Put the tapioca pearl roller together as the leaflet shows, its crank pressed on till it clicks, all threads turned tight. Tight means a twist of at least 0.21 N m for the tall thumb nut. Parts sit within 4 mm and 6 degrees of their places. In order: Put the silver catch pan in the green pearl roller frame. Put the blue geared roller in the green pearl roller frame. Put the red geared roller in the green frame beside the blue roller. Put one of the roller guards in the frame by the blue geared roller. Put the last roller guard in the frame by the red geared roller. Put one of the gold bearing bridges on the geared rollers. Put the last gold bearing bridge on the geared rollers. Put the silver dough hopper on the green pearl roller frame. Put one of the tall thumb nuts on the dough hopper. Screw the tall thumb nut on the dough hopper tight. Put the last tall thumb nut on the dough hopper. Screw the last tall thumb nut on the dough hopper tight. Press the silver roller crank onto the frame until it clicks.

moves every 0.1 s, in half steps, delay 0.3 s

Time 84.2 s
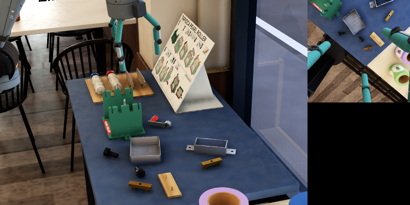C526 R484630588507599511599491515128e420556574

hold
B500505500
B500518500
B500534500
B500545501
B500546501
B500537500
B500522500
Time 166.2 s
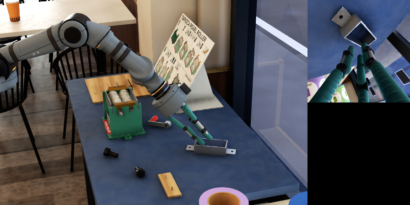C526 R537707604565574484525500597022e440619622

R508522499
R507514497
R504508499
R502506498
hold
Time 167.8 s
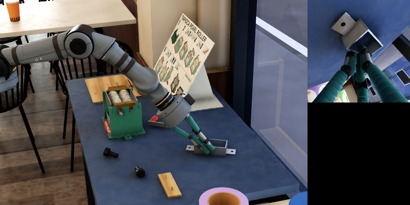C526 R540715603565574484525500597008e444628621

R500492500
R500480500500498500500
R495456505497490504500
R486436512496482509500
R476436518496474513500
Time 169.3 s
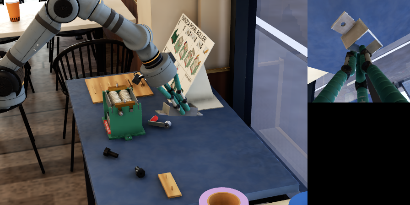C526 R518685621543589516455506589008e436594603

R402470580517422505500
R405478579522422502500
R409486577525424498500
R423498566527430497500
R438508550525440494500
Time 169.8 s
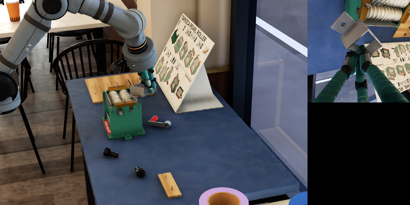C526 R492676644513588546406495535008e429590598

R458512533521456496500
R476512518515472497500
R488508508508486499500
hold
hold
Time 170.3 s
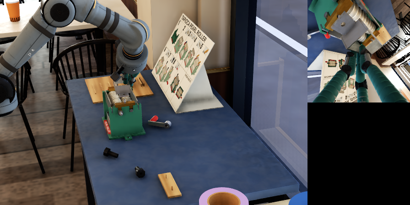C526 R476676657486576564402499481008e433595597

hold
R500502500
R500502502502498500500
R499502504
R502504502
R500508500
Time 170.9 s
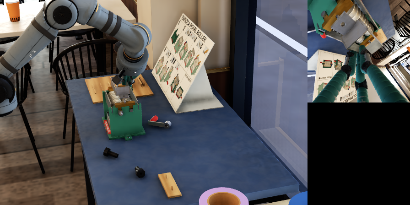C526 R475677658484575565403499477008e435597597

R500510500
R498510500
R498510500
R500510500
R500510500
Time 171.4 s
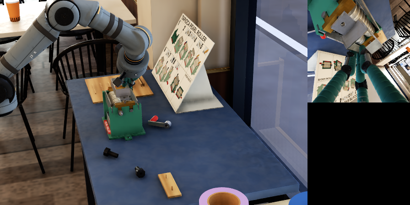C526 R475679659484574565403500476008e436598598

R500510500
R500508498
R500504498
R500504498
hold
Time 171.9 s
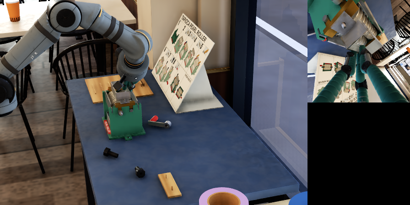C526 R475682659484574565403500476008e437599598

hold
R500500500500500500500
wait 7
R500500500500500500510
R500500500500500500509
hold
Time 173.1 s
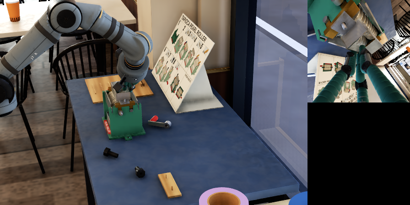C526 R475683659484573566403500476008e437600598

hold
hold
R500496500
R500490498498500500500
R501478494498498498500
R501464492499496496500
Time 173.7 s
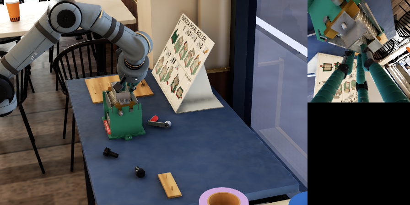C526 R475683659484573566403500476017e437600598

R499456484495488485500
R494458477493478472522
R490468466489466459500
R486480455485454449529
R479494447480448444500
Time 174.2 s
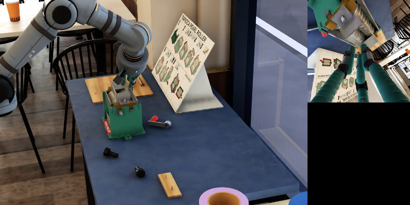C526 R475675656485576563404505472017e434596597

R474506443477444445500
R472512440475442449500
R472516438470442452500
R470520438467440456500
R470524438465438457500
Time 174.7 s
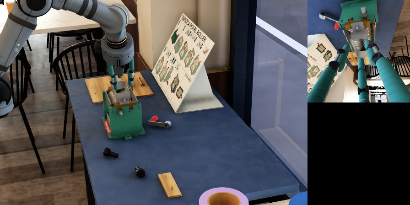C526 R470671644501588547436537433046e417585592

R470528438460438462500
R470530438457438466500
R472534440455438470500
R472538442454440474500
R473544446451440479500
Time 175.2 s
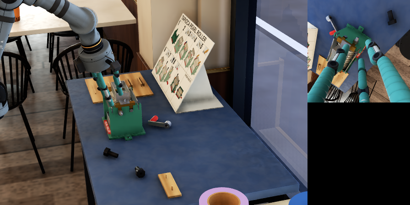C526 R462678626521595524501524403046e401578587

R476550453446438482500e501516516
R484558465446442486500e513530529
R487566469445444488500
R498564487455454492500
R506558499465464494500
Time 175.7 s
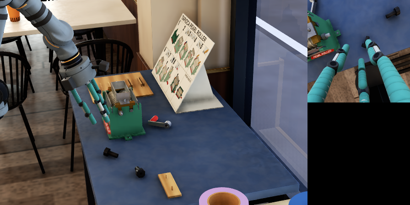C526 R455689611538593498557476421046e395578587

R506542503476478496500
R506524503486488498500
R506512503
R502504502498500500500
hold
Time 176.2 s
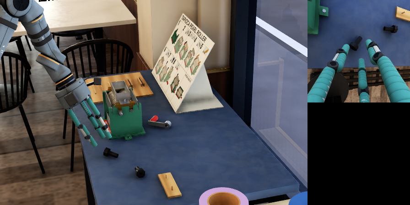C526 R455704607549585481577448464046e401589602

R500498500500500500500
R500500498
R505508497
R511516498498502500500
R517524497
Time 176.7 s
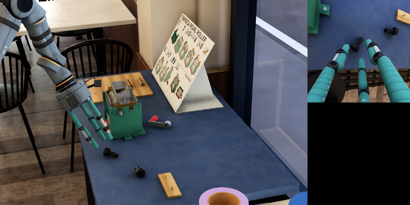C526 R456706608550584479578446467046e402590605

R517532497500502500500
R513528494500502500500
R509520495
R507514497
R504508501500500500482
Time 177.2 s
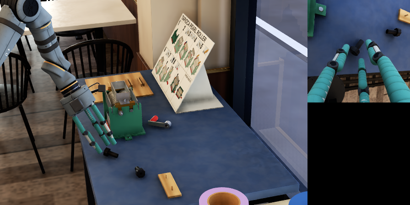C526 R459711607549584478577446467046e406595607

R500504500
hold
hold
hold
hold
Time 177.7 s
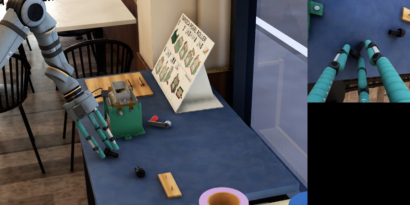C526 R460714607549584477577446466039e409598608

R500492500
R500482500500500498505
R500462500502502498500
R502438502505506497500
R503414505505512495500
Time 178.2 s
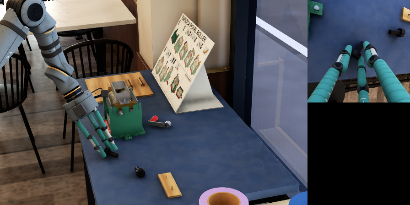C526 R460714607549584477577446466033e408598608

R505398507507518493500
R503386515512524492500
R502382521516530489500
R503382529521540485500
R504386537526548482500
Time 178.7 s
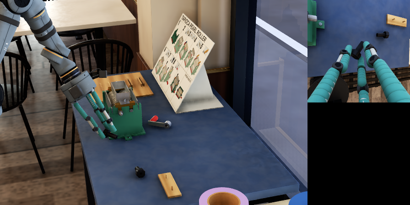C526 R460695607551583478572445457033e401584600

R503396551532554479500
R503406562539560476500
R502420569541566475500
R503434576545570474500
R502452580546570472500
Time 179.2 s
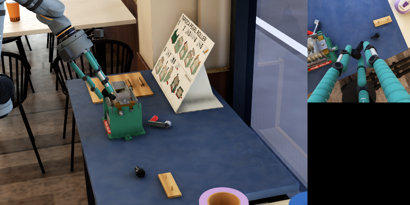C526 R460663616554581477540452422033e390576591

R502464582548570472500e518516558
R502476582550568470500
R500488581552568471500
R501500584554566471500
R502510582552564471500
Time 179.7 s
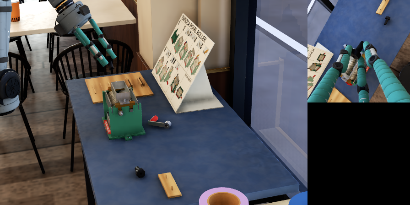C526 R460647637558578475473490404033e393577603

R501522577554562469500
R501534573556562469500
R500550567556560471500
R499564561554556473500
R499574549547548476500
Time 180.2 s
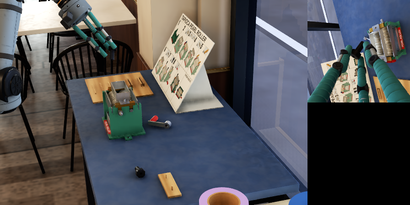C526 R461648659563573474427544447033e396584623

R500578535540538481500
R500572520529526487500
R498560510520516491500e498538512
R499540506513510496500
R500522502506504499500
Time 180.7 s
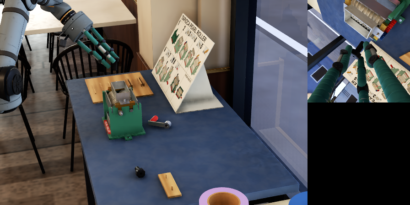C526 R461665674568568472432572512033e398596640

R500510500502502500500
hold
hold
R500500500
hold
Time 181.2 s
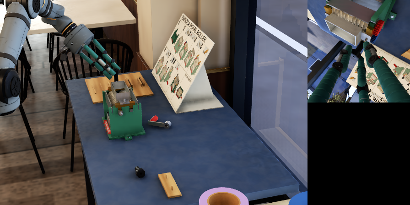C526 R461675675569568473438574526033e398603643

R502502500502500500500
R502504500502502500500
R502506500
R502508502
R502510500
R500510500
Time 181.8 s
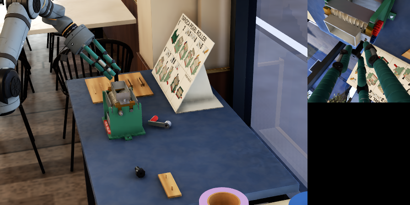C526 R461676675568568473438573527033e398603643

R500510500
R500510500
R500508500
R500504500
hold
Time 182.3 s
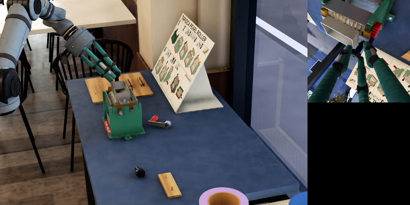C526 R461678676568568473438573527033e398604644

hold
R500500500
hold
hold
hold
R500500500500500500510
R500500500500500500509
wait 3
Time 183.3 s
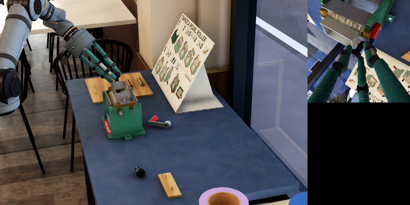C526 R461679676568568473438573527035e398604644

R493496503
R489490504499498504500
R485480505496494509500
R485472505493486517504
R491470503489476528500
R500472498485466540500
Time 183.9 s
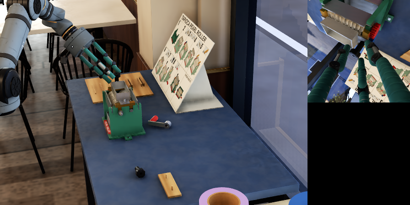C526 R460678676568569473437573526042e398604644

R509476497486456546500
R515482495487450549500
R518486493489446549500
R518492493494446548500
R519496493498444544500
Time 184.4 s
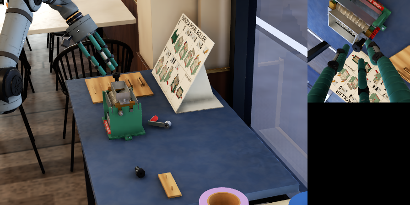C526 R459670676551584481414551499046e402594637

R518498493501444541500
R514502492504448537500
R509506495505458529500
R507506497505470519500
R502504498505482509500
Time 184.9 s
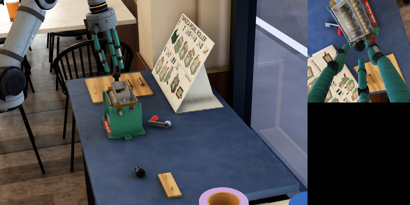C526 R463668675515599495414511450046e416593632

hold
hold
R500500502498500500500
hold
hold
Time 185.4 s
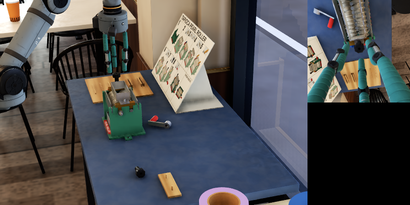C526 R464669674499600501428500431046e423595632

R500506498
R498514500500500500493
R498522502
R500528502500500500491e505516497
R500526500
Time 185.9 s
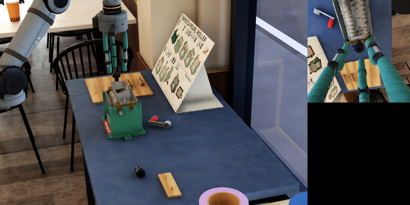C526 R464670674499600500428500431046e423596633

R500516498
R500508500
hold
hold
R500498500500500500481
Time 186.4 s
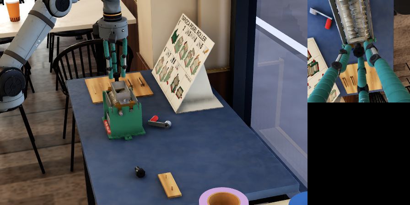C526 R464676674499600500428499431036e424598632

hold
R500500500
hold
hold
hold
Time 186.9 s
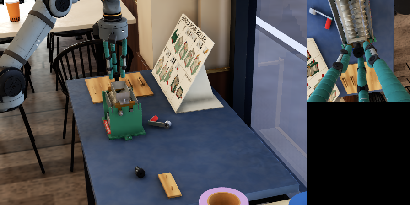C526 R464676674499600500428499431030e424598632

hold
hold
hold
hold
R500500498500544500500
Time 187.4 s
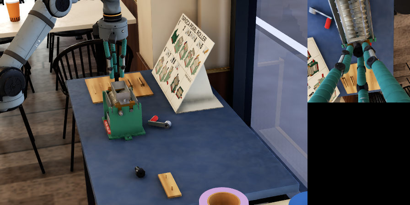C526 R464676675499600500428499431026e424598632

R500500498500586500500
R500500498500600500500
R500500498500602500500
R500500498500604500500
R500500498500602500500
R500500498500600500500
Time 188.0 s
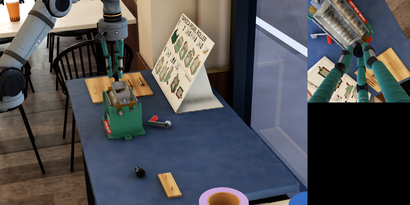C526 R464676675499600500401499484026e424598632

R500500498500602500500e501508496
R500500498500602500500
R501500496500602500500
R500500498498602500500
R500502498498600500500
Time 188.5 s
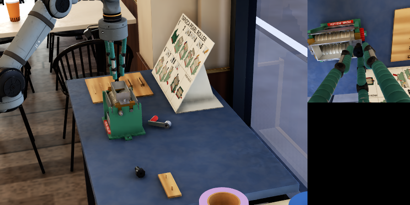C526 R464676675499600501431499573026e424599632

R501502496500602500500
R501502496500602500500e504510499
R501502496498602500500
R501502496500600500500
R500502498500600502500
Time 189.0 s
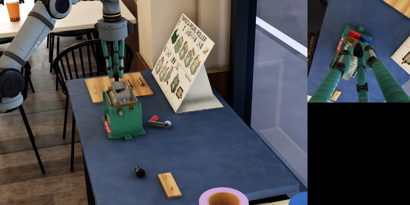C526 R464676675500600501522499598026e424599632

R500502498498602502500
R501502496500602500500
R501502496500600500500
R501502496498602502500e504514501
R500502498500602502500
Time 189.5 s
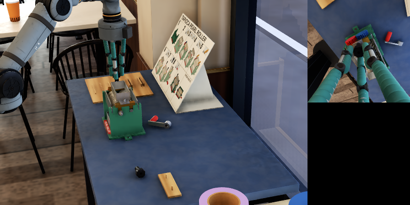C526 R464676675500600500593500538026e424601632

R501502496500600500500
R500502498498602502500
R500502498500602502500
R501502496500594500500
R501502496498558500500
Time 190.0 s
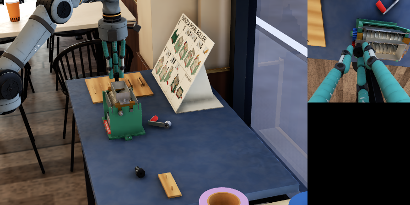C526 R464676675500600500584500445026e424603631

hold
hold
hold
R500500500500500500500
hold
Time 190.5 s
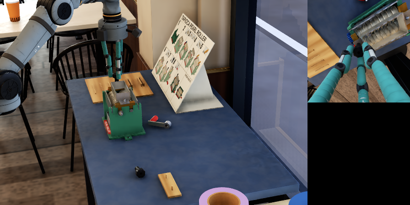C526 R464676675500600500542500409026e425604631

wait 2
R500500498500492500510
R501502496500476500509
R501502496498442500500
R500500500500410500500
R500500502500396500500
R500500502500392500500
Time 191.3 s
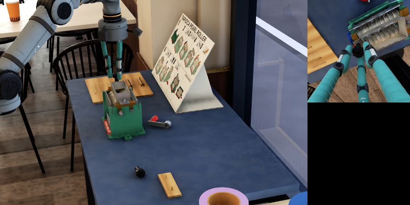C526 R464676674500600500555500416034e425604631

R500500500500392500500
R500500500500392500500
R500500500500394500500e500500500
R500498500500392500500
R500500500500392500500
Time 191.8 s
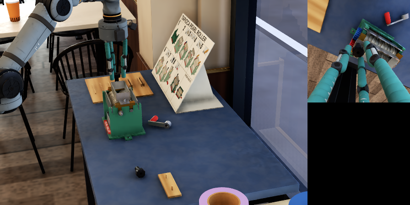C526 R464676674500600500600500501035e424601631

R500500500500392500500
R500500502500394500500
R500500500500392500500
R500500500500392500500
R500500500500392500500
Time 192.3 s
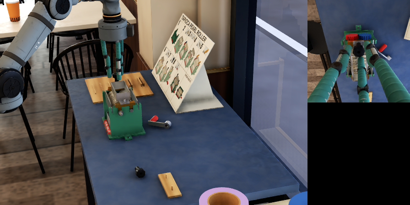C526 R464676674500600500551500586035e424600632

R500500500500394502500e504506501
R500500500500394502500
R500500500500394500500
R500500500500392500500
R500500500500392500500
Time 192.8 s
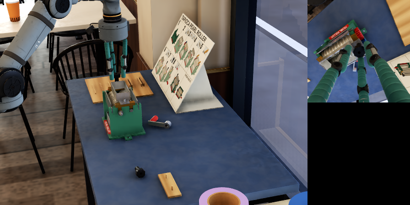C526 R464676674499600500452499588035e424599632

R500500500500392500500
R500500500500392500500
R500500500500394500500
R500500500500394500500
R500500500500392500500e502506500
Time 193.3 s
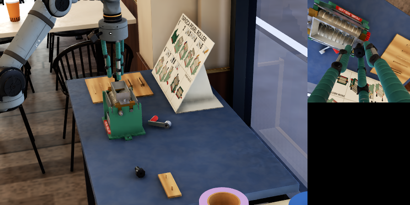C526 R464676674499600500400499504035e424598632

R500500500500394500500
R500500500500394500500
R500500500500392500500
R500500500500400500482
R500500500500442500500
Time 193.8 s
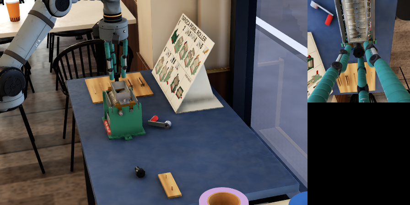C526 R464676674499600500445500417035e424598632

R500500500500490500500
R500500500500544500500
R500500498498584500500
R500500498498600500500
R501500496500604500500e501504494
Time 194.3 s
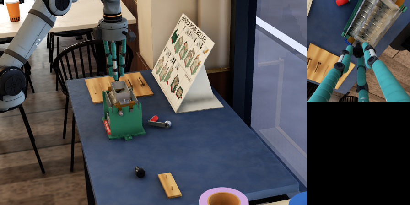C526 R464676675499600500492500400028e424597633

R501500496500606500500
R501500496498604500500
R500500498498604500500
R501500496498604500500
R501500496500604500500e503508496
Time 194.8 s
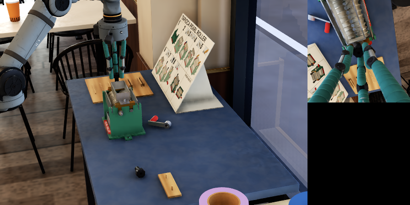C526 R464676675499600501414500449026e424598632

R501500496500604500500
R501500496498602502500
R500500498498602502500
R500500498500604500500
R501500496500604500500
